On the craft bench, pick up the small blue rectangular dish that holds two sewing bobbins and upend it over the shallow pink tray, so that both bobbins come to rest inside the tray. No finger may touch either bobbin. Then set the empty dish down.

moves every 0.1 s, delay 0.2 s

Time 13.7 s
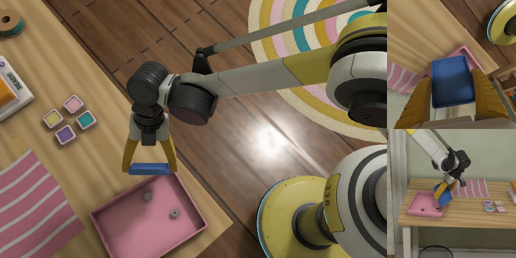C570 R471710302492589456599510503096e555590303

R488504521518496504500
R489505522518496504500
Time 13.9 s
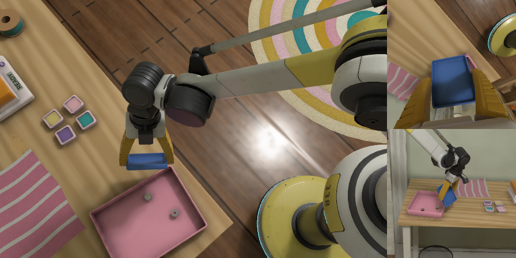C570 R468711308491594468599512509096e556589301

R489505521518495504500
R490506519518495504500
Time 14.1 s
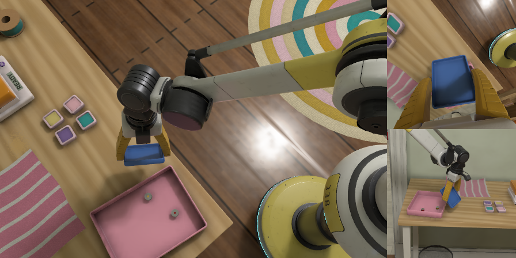C570 R465712313489598483598514515096e556588299

R491507517518495503500
R491508515518495504500
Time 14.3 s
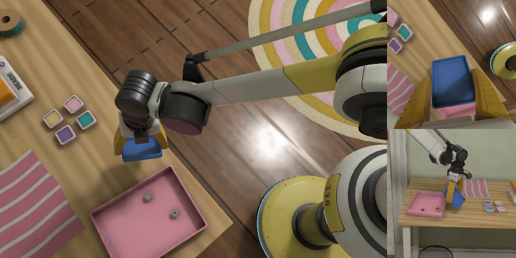C570 R463713318487599495597514521096e555588297

R492509514518496504500
R493509512518496504500
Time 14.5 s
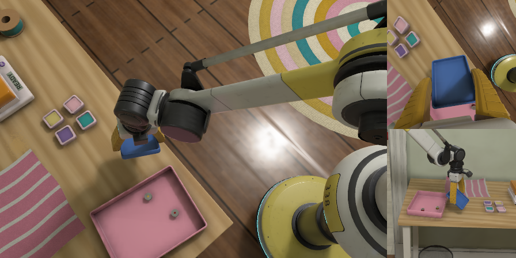C570 R461714322485598508595513527096e554589295

R494511511519495504500
R495513509518495503500
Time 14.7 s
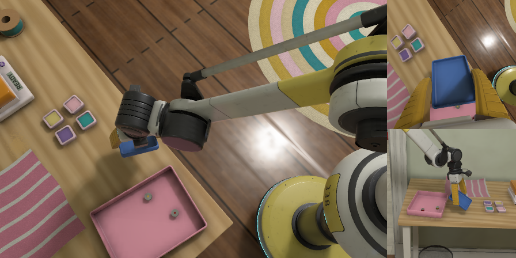C570 R460716324482597517594512531096e553590294

R496515507517496503500
R497519505517495504500
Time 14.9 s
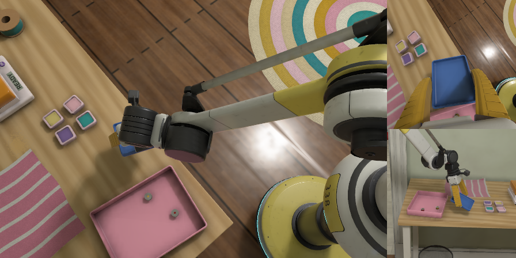C570 R459718327478593530593510536096e552591292

R497525504518495504500
R498530503517496503500
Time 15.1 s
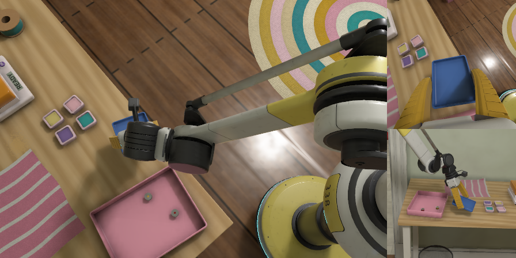C570 R458722329474586543591506542096e547596289

R499531501512497502500
R500530499507498501500
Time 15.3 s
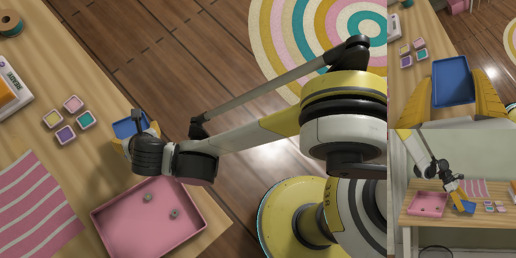C570 R457728330470579553589503546096e542603287

R501523500
R500516500
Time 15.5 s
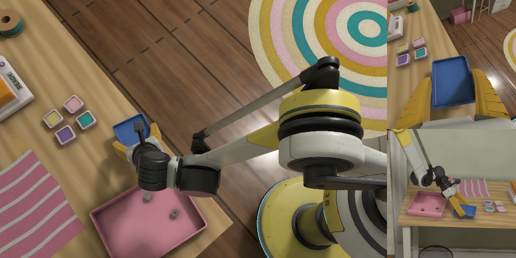C570 R457733330468575558588501548096e540606287

R500508500
hold
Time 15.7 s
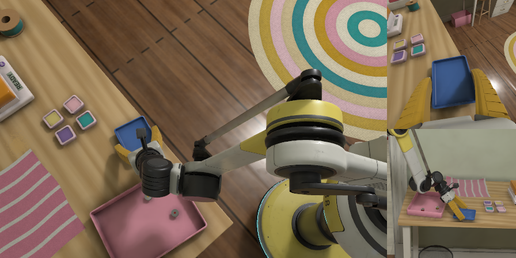C570 R457738330467573560588500548096e537612286

hold
R500500500500500500512
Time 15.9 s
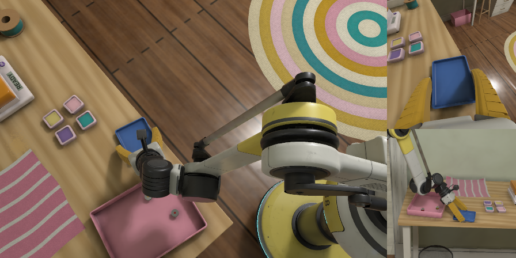C570 R457740330467573560588500548096e537613286

hold
hold
hold
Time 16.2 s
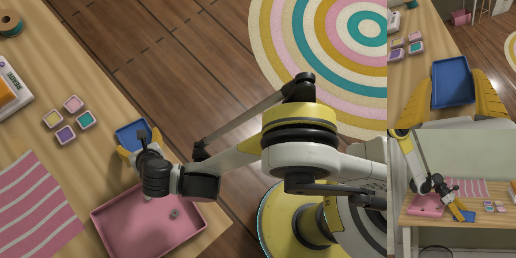C570 R457740330467573560588500548096e537613286

hold
hold
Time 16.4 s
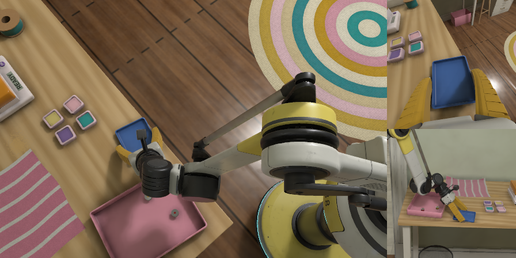C570 R457740330467573560588500548102e537613286

R500498499
R501490499
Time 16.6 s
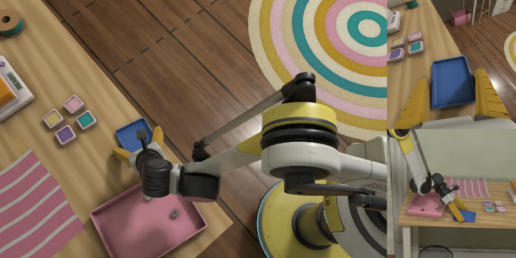C570 R457740330467573560588500548111e537613286

R501480499
R502471498
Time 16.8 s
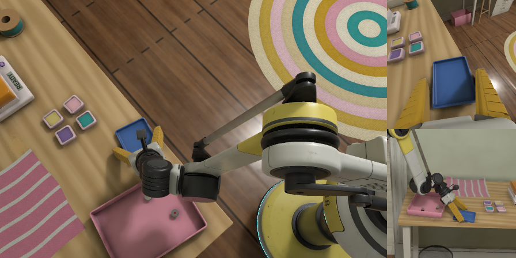C570 R457739330467573560588500548111e537612286

R502466496
R503463493
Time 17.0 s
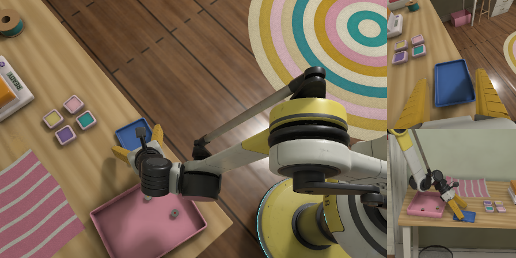C570 R457734330467573560588500548111e538609286

R505463491
R506466491
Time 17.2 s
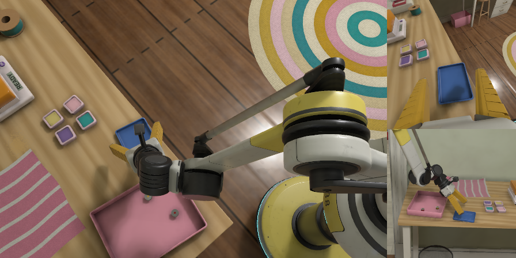C570 R458724328467574559588500548111e544600285

R505474492
R502486495
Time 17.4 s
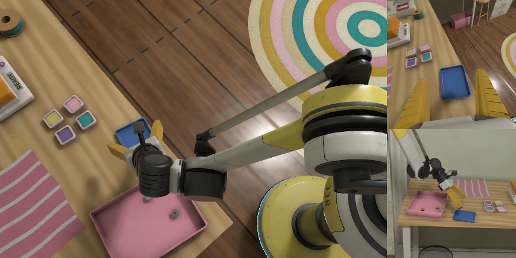C570 R459718326467574559588500548111e546596284

R500496498
hold
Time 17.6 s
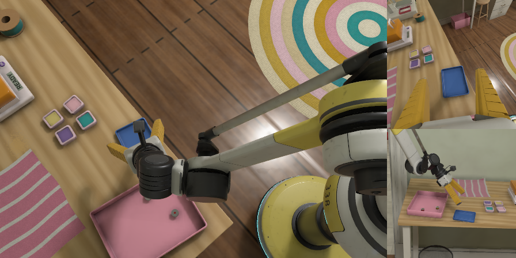C570 R460713325467574559588500548111e550591283

R500500500
hold
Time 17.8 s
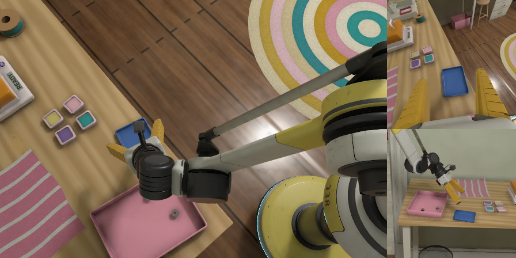C570 R460713325467573560588500548111e550591282

hold
hold
hold
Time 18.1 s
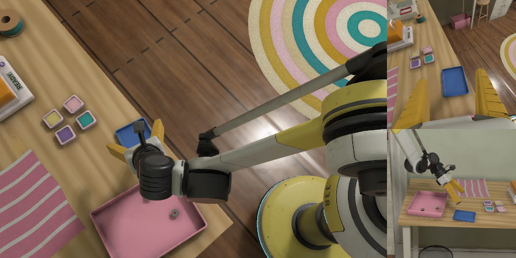C570 R460713324467573560588500548111e550591282

hold
hold
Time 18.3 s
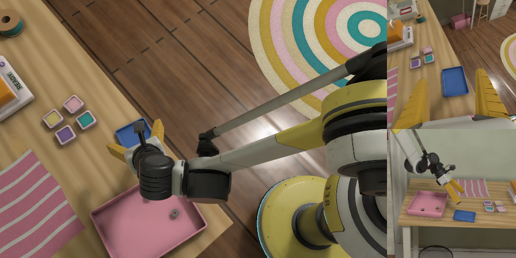C570 R460713324467573560588500548111e550591282

hold
hold
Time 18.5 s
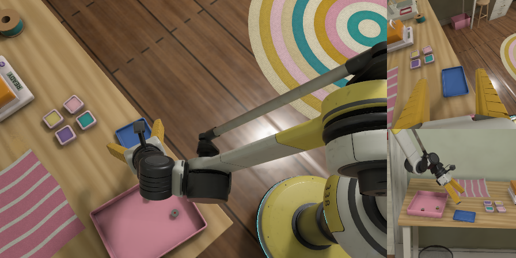C570 R460713325467573560588500548111e550591282

hold
hold
